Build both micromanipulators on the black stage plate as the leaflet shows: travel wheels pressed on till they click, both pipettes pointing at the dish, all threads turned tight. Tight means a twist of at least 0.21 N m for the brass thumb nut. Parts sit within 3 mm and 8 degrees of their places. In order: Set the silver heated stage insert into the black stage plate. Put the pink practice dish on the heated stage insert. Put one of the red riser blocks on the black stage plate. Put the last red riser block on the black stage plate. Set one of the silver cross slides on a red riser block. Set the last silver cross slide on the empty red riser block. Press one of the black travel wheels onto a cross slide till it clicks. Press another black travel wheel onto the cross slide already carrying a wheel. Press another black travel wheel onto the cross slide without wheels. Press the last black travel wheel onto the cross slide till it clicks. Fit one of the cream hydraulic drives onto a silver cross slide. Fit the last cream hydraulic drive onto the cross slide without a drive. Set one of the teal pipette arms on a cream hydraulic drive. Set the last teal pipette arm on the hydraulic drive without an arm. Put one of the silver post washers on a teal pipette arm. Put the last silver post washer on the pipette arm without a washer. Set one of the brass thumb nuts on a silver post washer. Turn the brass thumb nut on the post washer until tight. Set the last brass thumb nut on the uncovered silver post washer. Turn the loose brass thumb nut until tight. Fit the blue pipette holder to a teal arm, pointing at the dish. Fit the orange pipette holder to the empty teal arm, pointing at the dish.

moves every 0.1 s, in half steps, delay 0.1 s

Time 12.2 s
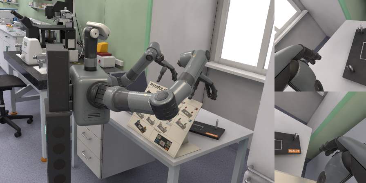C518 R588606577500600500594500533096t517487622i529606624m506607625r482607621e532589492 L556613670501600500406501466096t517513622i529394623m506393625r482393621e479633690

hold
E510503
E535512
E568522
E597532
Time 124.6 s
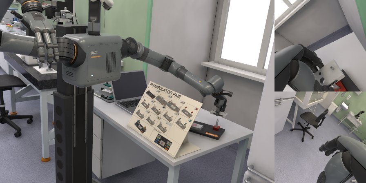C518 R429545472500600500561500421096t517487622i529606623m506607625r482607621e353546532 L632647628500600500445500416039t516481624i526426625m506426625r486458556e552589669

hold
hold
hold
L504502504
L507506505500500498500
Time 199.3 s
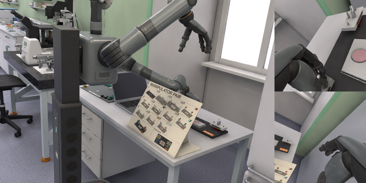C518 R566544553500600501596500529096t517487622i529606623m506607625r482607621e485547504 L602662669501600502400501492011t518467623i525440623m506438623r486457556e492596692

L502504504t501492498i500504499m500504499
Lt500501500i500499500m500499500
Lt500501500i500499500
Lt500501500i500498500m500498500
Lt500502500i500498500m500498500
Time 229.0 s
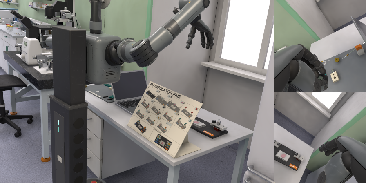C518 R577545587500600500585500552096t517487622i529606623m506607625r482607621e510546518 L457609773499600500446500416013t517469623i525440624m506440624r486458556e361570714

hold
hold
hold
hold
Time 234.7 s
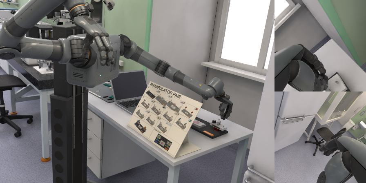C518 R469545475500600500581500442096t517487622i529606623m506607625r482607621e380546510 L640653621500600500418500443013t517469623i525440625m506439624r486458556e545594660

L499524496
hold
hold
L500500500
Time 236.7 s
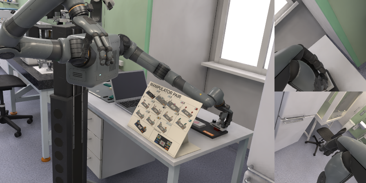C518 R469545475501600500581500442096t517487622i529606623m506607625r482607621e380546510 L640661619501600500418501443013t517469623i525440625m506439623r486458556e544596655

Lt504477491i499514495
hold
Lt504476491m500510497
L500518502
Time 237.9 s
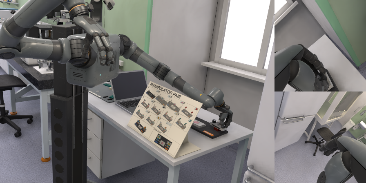C518 R469545475500600500581500442096t517487622i529606623m506607625r482607621e380546510 L640662619500600500418500443017t518471623i525438624m506437623r486458556e544597655

Lt499506500i501492500m500494501r500501505
Li501492500m500493501r500501505
Lt499500500i501494500r500501506
L502500502m500495501r500501505
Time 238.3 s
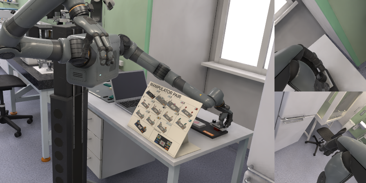C518 R469545475500600500581500442096t517487622i529606623m506607625r482607621e380546510 L640662619500600500418500443030t517476623i526429624m506431624r487459562e544597655

L502488502t500499501m500496502
L502476500i500502501r500500502
L500468500i500503500m500501500
L500468500i500503500m500503499r500500501
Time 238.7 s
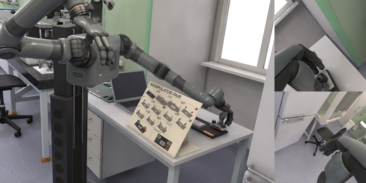C518 R469545475500600500581500442096t517487622i529606623m506607625r482607621e380546510 L640658619500600500418500443031t517476624i526429625m506428625r487460566e545596657

L500480500i500502500
Lm500502500
hold
hold
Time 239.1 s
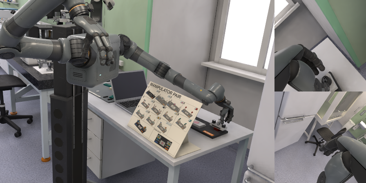C518 R469545475500600500581500442096t517487622i529606623m506607625r482607621e380546510 L640655620500600500418500443028t517476624i525431625m506431625r487460567e545595658

hold
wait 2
L498500498
hold
hold
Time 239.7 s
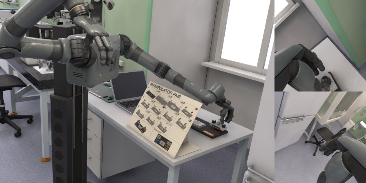C518 R469545475500600500581500442096t517487622i529606623m506607625r482607621e380546510 L640655619500600500418500443028t517476624i525431625m506431625r487460567e545595658

hold
Lt500501500i500498500m500501500
Lt500508501i501489502m500509494
Lt499522501i502476502m500521478
Lt500531499i503471499m500522463
Lt500528497i502476497m500511463
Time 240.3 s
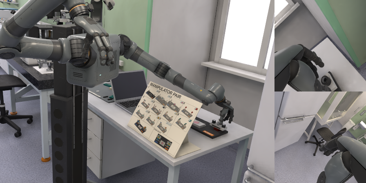C518 R469545475500600500581500442096t517487622i529606623m506607625r482607621e380546510 L640655619500600500418500443049t516496625i528408627m506452601r487460567e545595658

Lm500504475
Lm500501489
Lm500501495
hold
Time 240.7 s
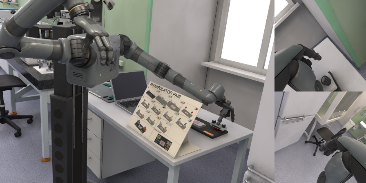C518 R469545475500600500581500442096t517487622i529606623m506607625r482607621e380546510 L640655619500600500418500443070t517512622i529395624m506456576r487460567e545595658

L499488506500506500500t500496501i499510501
L500470512500514500500t500490501i498515501
L500444524500528500500t500490501i499514500e502478567
L497416530500550502500t500488500i499512500
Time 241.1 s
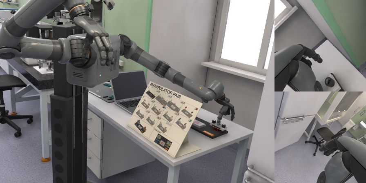C518 R469545475500600500581500442096t517487622i529606623m506607625r482607621e380546510 L640646622500600500410500457052t517502623i527411625m506456575r487460567e545593666

L492396533500566502500t500487500i499513500
L489390528498574502500t500487500i499506500
L487390524498576502500t500488500i499505500
L486388520500574502500t500496500i500503500
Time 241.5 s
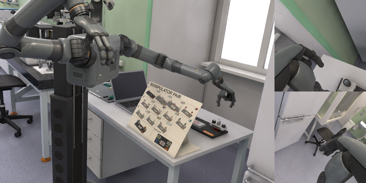C518 R469545475500600500581500442096t517487622i529606623m506607625r482607621e380546510 L638626628500600500400500503034t517488623i527420625m506456575r487460567e542583686

L489402516500560500500t500498500e492442545
L492424511498540500500t500498500
L495454507498520502500t500499500i500503500
L499480504500508502500t500491500i499511499m500500498r500500498
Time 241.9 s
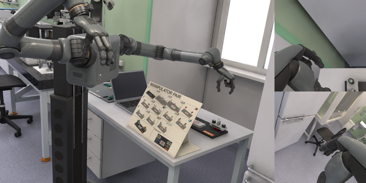C518 R469545475500600500581500442096t517487622i529606623m506607625r482607621e380546510 L636609631500600500406500535029t517485623i526424625m506456575r487460567e541574693

Lt500498500i500502500m500501500r500500501
Lt500501500i500496500m500500501r500500501
Lt500503500m500500501r500500501
hold
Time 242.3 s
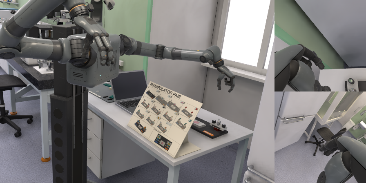C518 R469545475500600500581500442096t517487622i529606623m506607625r482607621e380546510 L636609631500600500407500535028t517484624i526423625m506456575r487460567e541573693

B500500502
B500500508
B500500518
B500500529
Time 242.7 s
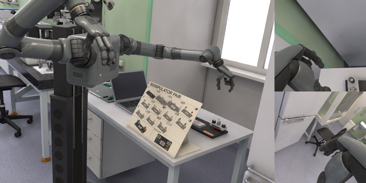C518 R474545476500600500583500444096t517487622i529606623m506607625r482607621e382546509 L635609637500600500405500532028t517484624i526423625m506456575r487460567e539573695

R504500503 L499500504 B500500538
L499500506 B500500545
B500500553
B500500559
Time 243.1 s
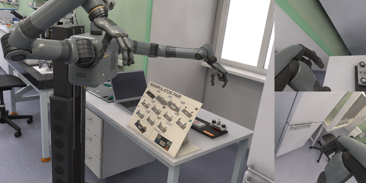C518 R490545481500600500589500455096t517487622i529606623m506607625r482607621e396546502 L630609661500600500402500521028t517484624i526423625m506456575r487460567e527573708

L501500503 B500500565
R502498501 B500500571
R501498503 L499500502 B500500576
B500500579
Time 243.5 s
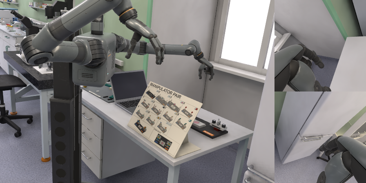C518 R517545495500600501597500474096t517487622i529606623m506607625r482607621e420546496 L616609700500600500400500500028t517484624i526423625m506456575r487460567e505573724

B500500581
B500500583
B500500583
R500500500 B500500582
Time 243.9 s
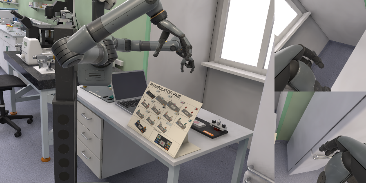C518 R545545521500600501600500502096t517487622i529606623m506607625r482607621e449546495 L586609745500600500404500473028t517484624i526423625m506456575r487460567e476573737

B500500579
B500500576
B500500572
B500500567
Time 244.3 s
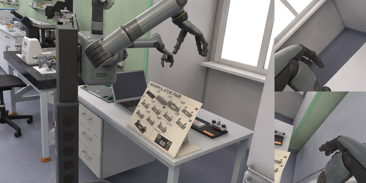C518 R562545544500600500598500522096t517487622i529606623m506607625r482607621e476546500 L556609772500600500411500454028t517484624i526423625m506456575r487460567e446573742

B500500561
R499500498 B500500554
B500500545
L501498497 B500500537
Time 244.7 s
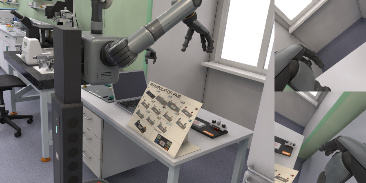C518 R572545567500600500592500539096t517487622i529606623m506607625r482607621e494546508 L526609790500600500421500439028t517484624i526423625m506456575r487460567e425573742

R499500496 L503498497 B500500528
B500500520
L502500499 B500500510
R501500497 L504500499
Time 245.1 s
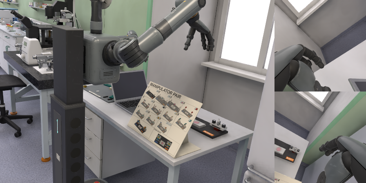C518 R574545574500600500590500543096t517487622i529606623m506607625r482607621e500546512 L517609794500600500424500435028t517484624i526423625m506456575r487460567e417573741

hold
hold
hold
L498500501
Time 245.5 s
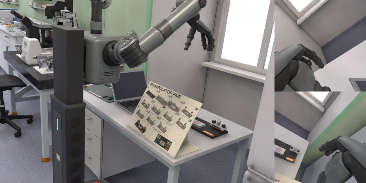C518 R574545573500600500590500543096t517487622i529606623m506607625r482607621e500546512 L517609794500600500424500435028t517484624i526423625m506456575r487460567e417573741

hold
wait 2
L494506496
L482516491500504500500
L455536492497512499500
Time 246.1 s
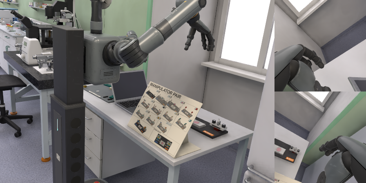C518 R574545573500600500590500543096t517487622i529606623m506607625r482607621e500546512 L515611793500600500422500437028t517484624i526423625m506456575r487460567e415574740

L430558492495520497500
L415576490492530496500
L415584484491540497500
L421590478489546497500
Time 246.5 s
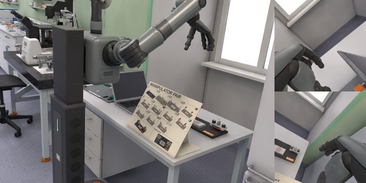C518 R574545573500600501590500543096t517487622i529606623m506607625r482607621e500546512 L497628790501600495409499458028t517484624i526423625m506456575r487460567e399573737

L429594471487550498500
L438598464487552498500
L451600453487552498500
L472600440487550500500
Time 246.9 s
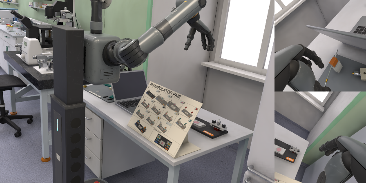C518 R574545573500600501590500543096t517487622i529606623m506607625r482607621e500546512 L486647782499599487400498490028t517484624i526423625m506456575r487460567e395579734

L493596429488548502500
L524578425491542503500
L546556428492532503500
L546532447495520504500e540522501
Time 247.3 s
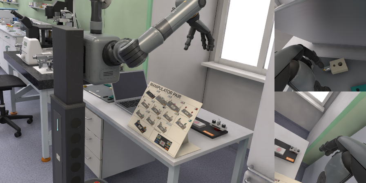C518 R574545573500600500590500543096t517487622i529606623m506607625r482607621e500546512 L490665765492598480403497523028t517484624i526423625m506456575r487460567e402591732

L534518468499510503500
L518506486
hold
hold
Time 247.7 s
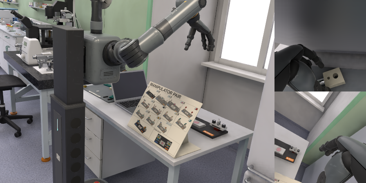C518 R574545573500600500590500543096t517487622i529606623m506607625r482607621e500546512 L494666762491598480403496526028t517484624i526423625m506456575r487460567e406592733

hold
hold
hold
L500508500
L498516501
